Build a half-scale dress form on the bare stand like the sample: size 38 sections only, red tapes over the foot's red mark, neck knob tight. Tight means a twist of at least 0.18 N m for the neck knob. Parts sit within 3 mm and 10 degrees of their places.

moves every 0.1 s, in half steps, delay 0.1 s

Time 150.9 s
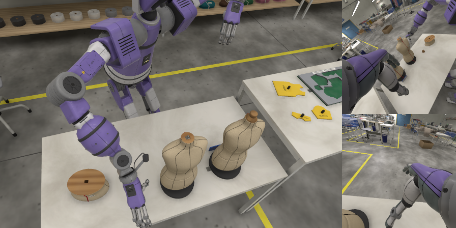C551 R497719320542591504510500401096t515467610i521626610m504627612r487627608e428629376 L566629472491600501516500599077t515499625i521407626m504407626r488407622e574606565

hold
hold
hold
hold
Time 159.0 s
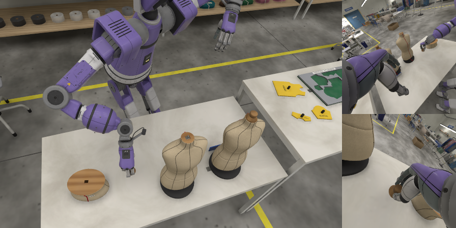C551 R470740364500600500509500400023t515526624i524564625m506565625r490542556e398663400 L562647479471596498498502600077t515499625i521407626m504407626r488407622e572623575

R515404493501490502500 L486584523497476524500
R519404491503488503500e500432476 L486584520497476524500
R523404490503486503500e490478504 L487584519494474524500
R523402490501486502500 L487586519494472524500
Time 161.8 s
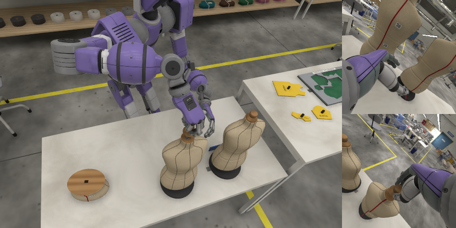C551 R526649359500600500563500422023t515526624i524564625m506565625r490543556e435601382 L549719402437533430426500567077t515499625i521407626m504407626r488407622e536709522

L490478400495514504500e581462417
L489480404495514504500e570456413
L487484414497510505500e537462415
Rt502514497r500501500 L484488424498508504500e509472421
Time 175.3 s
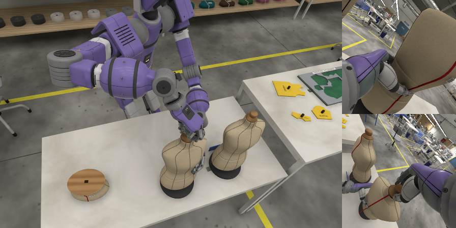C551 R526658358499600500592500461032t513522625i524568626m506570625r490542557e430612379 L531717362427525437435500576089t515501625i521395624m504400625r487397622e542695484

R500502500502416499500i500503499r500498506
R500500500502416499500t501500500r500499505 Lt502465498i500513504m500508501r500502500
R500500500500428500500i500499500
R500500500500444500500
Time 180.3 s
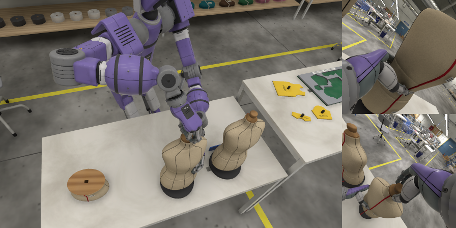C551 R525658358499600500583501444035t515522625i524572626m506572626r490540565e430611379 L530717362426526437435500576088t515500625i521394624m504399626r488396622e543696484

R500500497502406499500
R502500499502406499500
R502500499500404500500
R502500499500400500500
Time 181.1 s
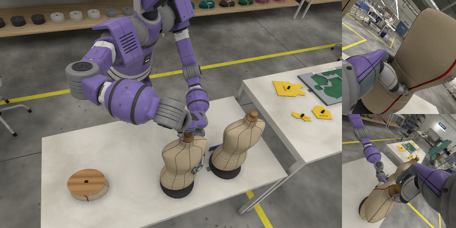C551 R526658358500600500577500564035t515522625i524572626m506572626r490540566e446616375 L530717362426526437435500576088t515500625i521394624m504399626r488396622e542695484

hold
hold
Rt500502500i499499500m500499500
Rt500507500i499494500m500494500
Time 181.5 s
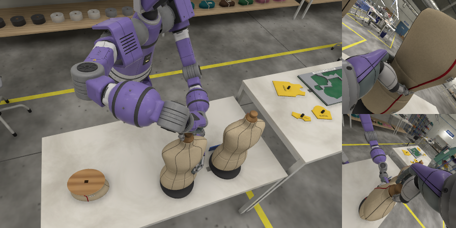C551 R525658358500600500575500567035t515522625i524572626m506572626r490540566e446616375 L530717362426526437435500576088t515500625i521394624m504399626r488396622e542695484

R502500499
R502500499498502501500t500506500i500494500m500494500
R500500500t500506500i500494500m500499500
Rt500504499i500498500m500497499
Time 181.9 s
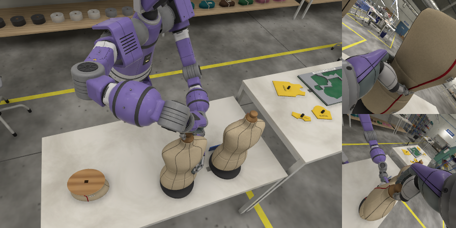C551 R526658358500600499575501566024t515527625i524566626m506567626r490540566e446616375 L530717362426526437435500576088t515500625i521394624m504399626r488396622e542695484

R499502498500504500500t501511496i499495498m500494497r500500498
R500502500500516500500t501517494i499492497m500491496r500500497
R499500498500534500500t501514496i499494498m500492497
R499500498500564500500r500500497
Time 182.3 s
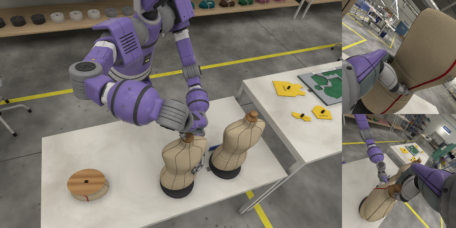C551 R526658358500600500583500556022t515528624i524564625m506567625r490540563e443616375 L530717362426526437435500576088t515500625i521394624m504399626r488396622e542695484

R499500498500590500500t502514496r500500497
R497500500500598500500t502516495i499493498m499491497
R497500500500598500500t502519494i499492497m499489496r500500497
R500500500500594500500
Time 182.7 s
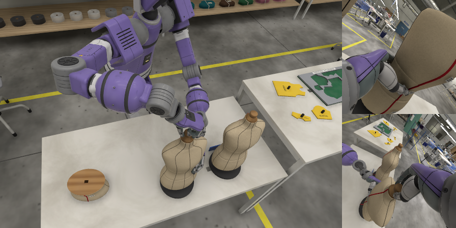C551 R525658358500600500600500491022t515529624i524565625m506567625r490540560e430613378 L530717362426525437435500576088t515500625i521394624m504399626r488396622e542695484

R500500500500590500500r500501497 Lt503466498i501510503m499510501
R500500500498594501500m500490497
R500500500498596501500
R500500500500598500500r500501498e552456505
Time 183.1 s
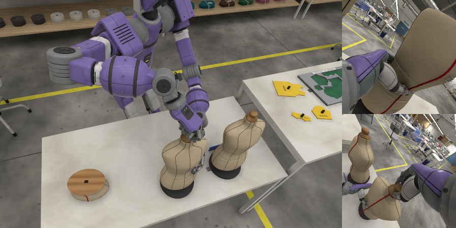C551 R525658358500600499572500430022t515529624i524564625m506567625r490541557e432605381 L530717362426526437435500576088t515500625i521394624m504399626r488396622e542695484

R500500500500602500500
R500500500500604500500
R499500498500604500500
R499500498502606499500e601476513
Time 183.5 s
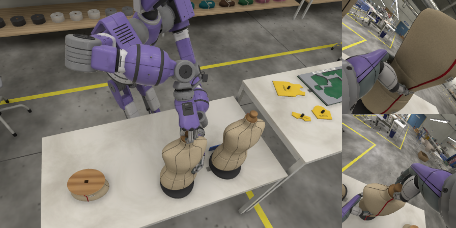C551 R525658358500600499504499400022t515528624i524564625m506566625r490542556e450595383 L530717362426526437435500576088t515500625i521394624m504399626r488396622e542695484

R499500498502604499500
R500500500501596502500
R500500500501574502500e566510506
R499500498502548499500e536520496
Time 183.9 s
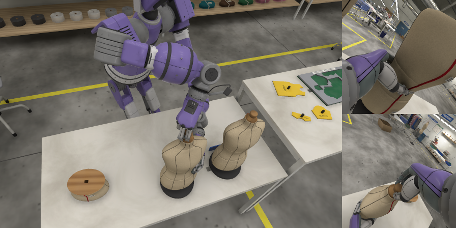C551 R525658359499600499440499420022t515528624i524564625m506566625r490542556e468594385 L530717362426526437435500576088t515500625i521394624m504399626r488396622e542695484

R499500498502522499500
hold
hold
R499500498502498499500t503516496i499495499m500493498r500501500
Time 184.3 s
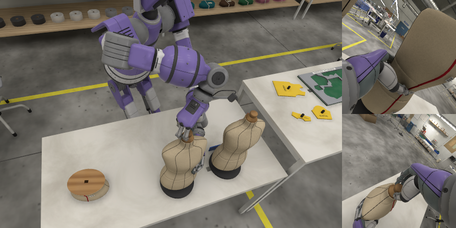C551 R525658359499600499433499426022t515528624i524564625m506566625r490542556e470596385 L530717362426526437435500576088t515500625i521394624m504399626r488396622e542695484

R499500498502494499500t501506499i499498500m500497499
R499500498502478499500t500499500i500501500m500501500r500499500
R499500498500458500500i500501500m500502500r500499500
R499500498500432500500t499499499i500502499m500503500
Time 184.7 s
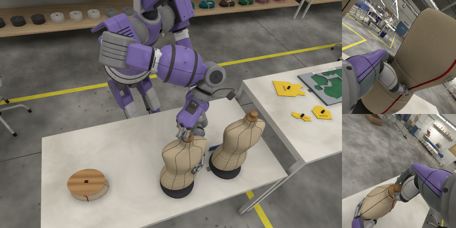C551 R525658358499600500445499416025t515526625i524565625m506566625r490542556e466595385 L530717362426526437435500576088t515500625i521394624m504399626r488396622e542695484

R500500500502410499500t499498500i500502500m500503500e416512482
R497500500502400499500t499496500i500505500m500505500r500500501
R499500498502398499500t500496500r500499505
R500498500502394499500i500504500r500498507
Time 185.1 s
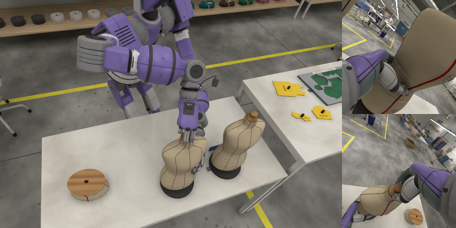C551 R525658358499600500513500401033t514522624i524569625m506571625r490542557e447599381 L530717362426526437435500576088t515500625i521394624m504399626r488396622e543696484

R501500502502398499500t500499500r500499508
R500500500502396499500
R500500500502398499500i500501501r500500503e438556493
R500500500500400497500t500501500r500500502
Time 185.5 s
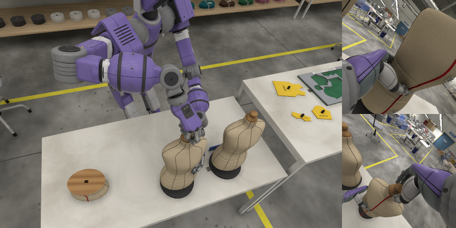C551 R525658358499600500583501444036t515521624i524572625m506572625r490540565e431609379 L530717362426526437435500576088t515500625i521394624m504399626r488396622e543696484

R500500497500404497500
R500500497502406499500
R502500499502408499500
R502500499502404499500
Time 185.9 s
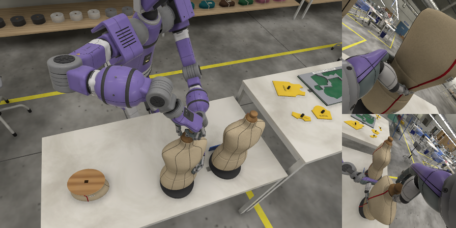C551 R525658358499600500600501502035t515522624i524572626m506572625r490540566e431614378 L530717362426526437435500576088t515500625i521394624m504399626r488396622e542695484

R502500499502402499500
R503500500502410499500
R501500502500430500500
R501500502500456500500
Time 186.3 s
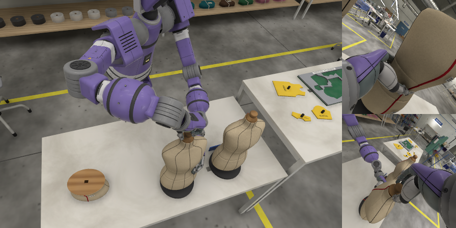C551 R526658358500600500580500561035t515522624i524572626m506572625r490540566e444615375 L530717362426526437435500576088t515500625i521394624m504399626r488396622e542695484

R500500500
hold
hold
Rt500501500i500498500
Rt500505500i500494500m500495500
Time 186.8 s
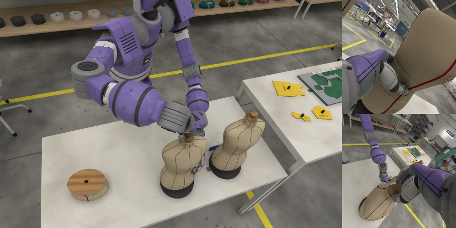C551 R526658358500600500575500566035t515522624i524572626m506572625r490540566e446615375 L530717362426526437435500576088t515500625i521394624m504399626r488396622e542695484

Ri500494500
Rt500505500i500494500
Rt500504500i500493500m500495500
R500500500500502500500t500504500i500499499m500495500
R500500500500504500500t500501500i499497499m501500500
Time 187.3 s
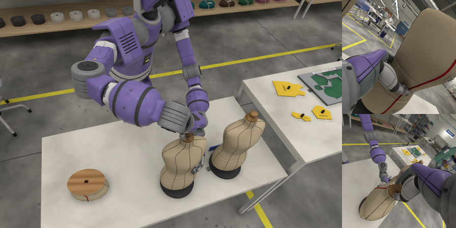C551 R526658358500600500575500566024t515527625i524565626m506567626r490540566e446615375 L530717362426526437435500576088t515500625i521394624m504399626r488396622e542695484

R499500498500516500500t501508498i499495498m500498498r500500499
R499500498500534500500t501515496i499491498m500494497r500500497
R499500498498564501500t502520494i499489497m499491497e443502507
R499500498498588501500i498489497r500500497
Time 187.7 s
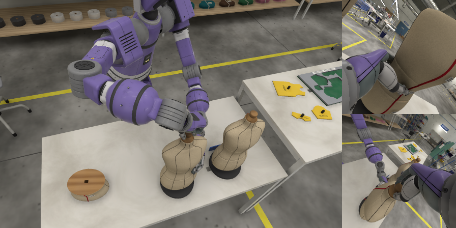C551 R526658358500600500586500551022t514528624i524564626m506567625r490540564e440615376 L530717362426526437435500576088t515500625i521394624m504399626r488396622e542695484

R497500500500598500500r500500497
R497500500499598498500m500491497
R499502498500592500500t503518494r500500497
R499502498500592500500
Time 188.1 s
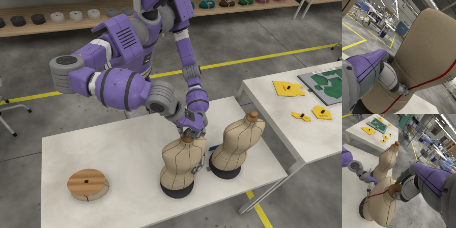C551 R525658358500600500599500483022t514529624i524564626m506567625r490540561e429612379 L530717362426525437435500576088t515500625i521394624m504399626r488396622e542695484

R499502498498592501500r500501497
R500500500500594500500
R500500500500598500500e553452507
R499500498500604500500r500501498
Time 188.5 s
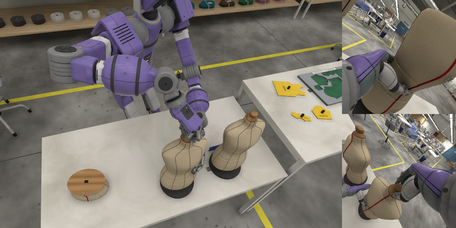C551 R525658358500600500565500424022t515528624i524564626m506566625r490541558e435603381 L530717362426525437435500576088t515500625i521394624m504399626r488396622e542695484

R500500500500604500500
R500500500501604502500
R499500498501604502500e600478512
R499500498500604500500
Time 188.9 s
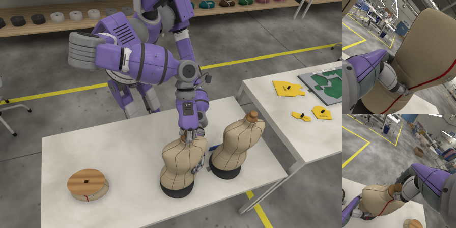C551 R525658358500600500493500400022t515528624i524563625m506566625r490542556e455594384 L530717362426526437435500576088t515500625i521394624m504399626r488396622e542696484

R500500500500592500500
R500500500500574500500e565508508
R500500500500548500500e537518497 Lt502465498i500511503m500510500r500505501
R497500500500522500500
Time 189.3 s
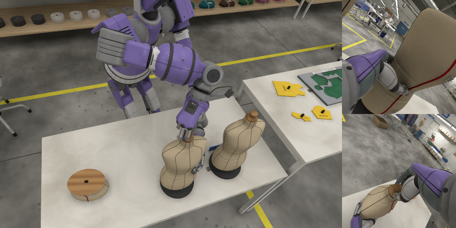C551 R525658358499600500437499422022t514527624i524563625m506565625r490542556e469596385 L530717362426526437435500576088t515500625i521394624m504399626r488396622e542695484

hold
hold
R499500498t503516496i499493498m500494498r500501500
R499500498502494499500t501506498i500497499m500498499
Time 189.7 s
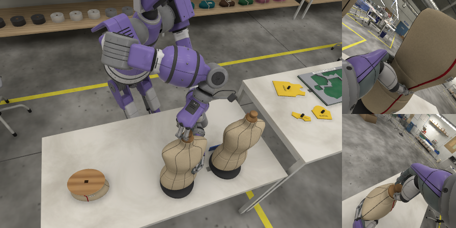C551 R525658358499600499433499426022t514527624i524563625m506565625r490542556e470596385 L530717362426526437435500576088t515500625i520396625m504399626r487396622e542695484

R499500498502478499500t500499500i500501500m500501500r500499500
R499500498502458499500r500499500
R499500498500432500500t499499500i500502500m500503500
R500500500500408500500t499498500i500502500m500503500e415508484
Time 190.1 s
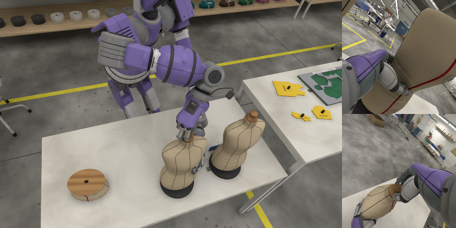C551 R525658358500600500450500413025t515525624i524564626m506566624r490542556e462595384 L530717362426526437435500576088t515500625i520396625m504399626r487396622e542695484

R500500500502398499500t500496500i500506500m500506500r500500501
R500500500502398499500t500496500i500507500m500504501r500499505
R500500500500396500500t501498500
R500500500500396500500r500499506e410554488
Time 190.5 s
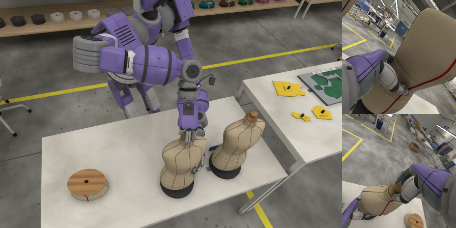C551 R525658358499600500522500403034t514521624i524571625m506571625r490541559e442601381 L530717362426526437435500576088t515500625i520396624m504398626r487396622e542695484

R500500500502398499500r500499505
R499500498502398499500r500499504
R499498498502400499500r500500503
R502500499502404499500
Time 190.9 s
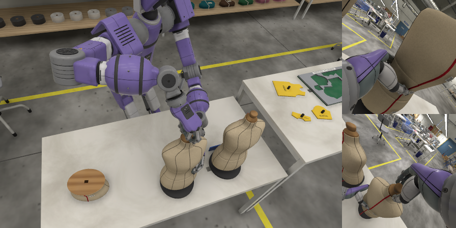C551 R525658358498600499583501444035t515521624i524572625m506571625r490540565e430611379 L530717362426526437435500576088t515500625i520395624m504398626r487396622e542695484

R502500499502408499500
R502500499502406499500
R502500499502404499500e545520482
R502500499502402499500
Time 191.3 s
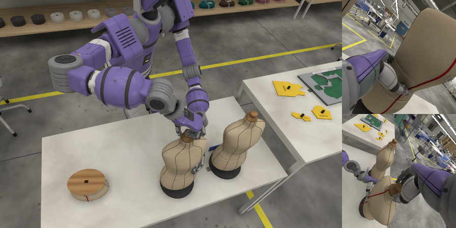C551 R525658358499600499599501511035t515521624i524572625m506571625r490540566e434615377 L530717362426526437435500576088t515500625i520395624m504398626r487396622e543695484

R502500499502412499500
R503498500502430499500
R501500502501456502500
R500502500
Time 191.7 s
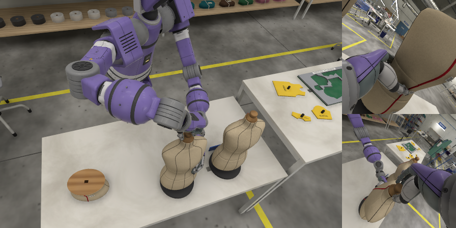C551 R526658358500600500577500564035t515521624i524572625m506571625r490540566e446616375 L530717362426526437435500576088t515500625i520396624m504398626r487396622e543696484

R500500500500496500500
hold
Rt500501500i499499500
Rt500505500i499494500m500495500
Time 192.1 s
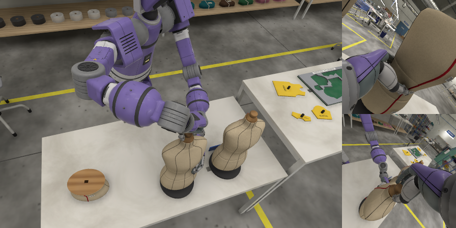C551 R526658358500600500574500567035t515522624i524572625m506571625r490540566e447616375 L530717362426526437435500576088t515500625i520396624m504398626r487396622e543696484

hold
R499500498500502500500t500505500i500495500m500495500
Rt500504500i500494500m500495500
R500502500498502501500t500504500m500499500
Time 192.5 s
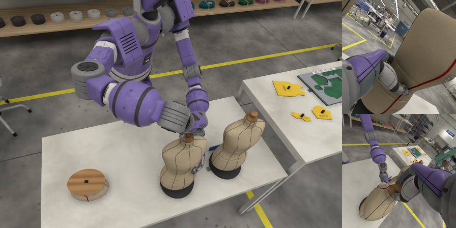C551 R526658358500600500575500566025t515527625i524566626m506567626r490540566e446616375 L530717362426526437435500576088t515500625i520396624m504398626r487396622e543696484

R500502500498502501500t500501499i500499499m500498499
R499502498500512500500t500509498i499496499m500495498r500500499
R499502498500526500500t501516496i499493498m500492497r500500497
R499502498500552500500t502519494i499491497m499490496
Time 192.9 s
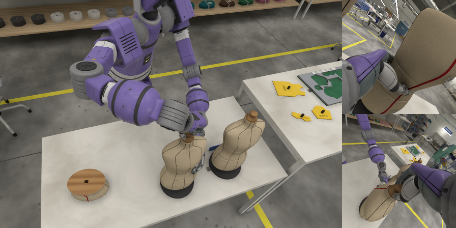C551 R526658358500600500581500559023t515528624i524565626m507567625r490540565e444616375 L530717362426526437435500576088t515500625i520395624m504398626r487396622e543696484

R499502498500580500500t502518495r500500497
R497502497500594500500t502519494i499491497m499488496r500500497
R499500498500598500500
R499502498500596500500t501518495r500500497
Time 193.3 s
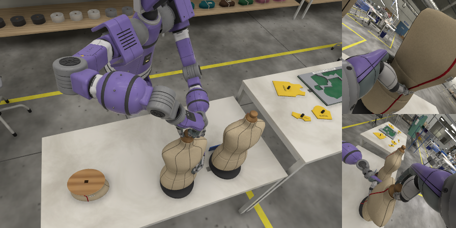C551 R525658358499600500600501498022t515528624i524564625m506567625r490541561e431613378 L530717362426526437435500576088t515500625i520395624m504398626r487396622e543696484

R499502498500592500500
R499502498498592501500r500501497e505468509
R499502498498592501500
R499502498500598500500
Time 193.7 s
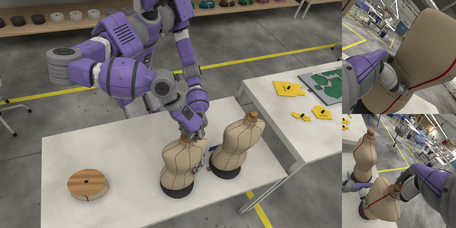C551 R525658358500600499577500436022t516528624i524564625m506567625r490541558e431606380 L530717362426526437435500576088t515500625i520395624m504398626r487396622e542695484

R499502498500602500500r500501498e565450508
R499502498500604500500
R499502498500604500500 Lt501465498i502510503m500511501r499506501
R499502498500602500500e598470513
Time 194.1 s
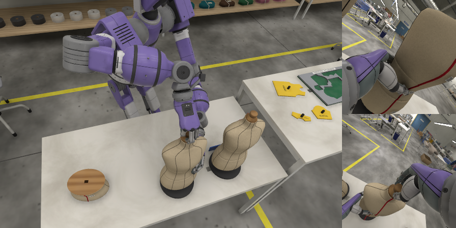C551 R525658358500600499511499401022t516528625i524563625m506566625r490542556e448596383 L530717362426526437435500576088t515500625i520395624m504398626r487396622e542695484

R499502498501604502500
R499500498500602500500t501519494m500491497r500501500e593496513
R500500500500580500500
R500500500500558500500e545518501
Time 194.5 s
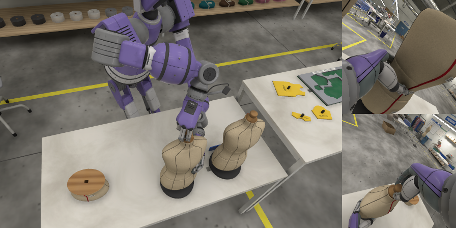C551 R525658358499600499444499417022t515527624i524563625m506566625r490543556e466594385 L530717362426525437435500576088t515500625i521395624m504399626r487396622e542695484

R499502498502532499500
hold
hold
Rt502515496i499495499m500493498
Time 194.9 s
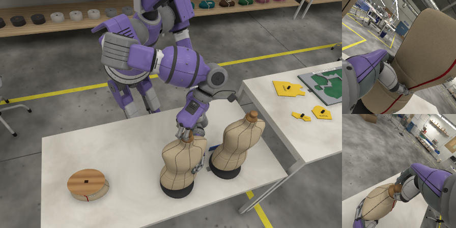C551 R525658358500600499433499426022t514527624i524563625m507566625r490543556e469596385 L530717362426526437435500576088t515500625i521395624m504399626r487396622e543696484

R500500500500494500500t500505499i500498500m500498500
R500500500500478500500t500499500i500501500m500501500
R499502498502458499500t500498500
R499502498502430499500t500498500i500502500m500503500
R499500498502408499500t500498500i500502500m500503500
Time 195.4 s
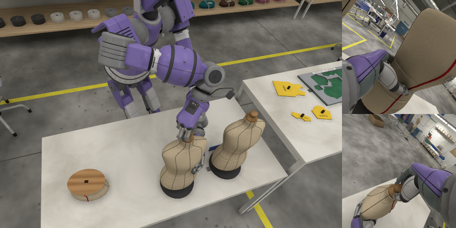C551 R525658358499600500450499413025t515525625i524564625m507566625r490543556e462595384 L530717362426525437435500576088t515500625i521395624m504399626r487396622e543696484

R499500498502398499500t500496500i500506500m500505500r500499501
R500500500502398499500i500506500r500499505e399534481
R500500500500396500500t500498500r500497507
R500500500500396500500r500498507
